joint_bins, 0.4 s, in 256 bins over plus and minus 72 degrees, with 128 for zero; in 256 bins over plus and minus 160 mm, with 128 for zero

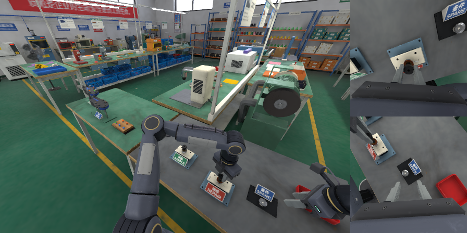R joints -16 17 -16 102 9 50 112, 474 -161 152, 19 38 -91, 89 -46 0, 44. L joints 24 56 74 100 -65 90 -138, 438 84 99, 0 0 -100, -42 -91 0, 25. Torso joints 434. Base. Camera 43 54 666, 65 50 -57, 61 -79 0

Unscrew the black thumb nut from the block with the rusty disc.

128 128 128 128 128 128 128 102 124 119 117 128 136 119 203 37 128 128 128 128
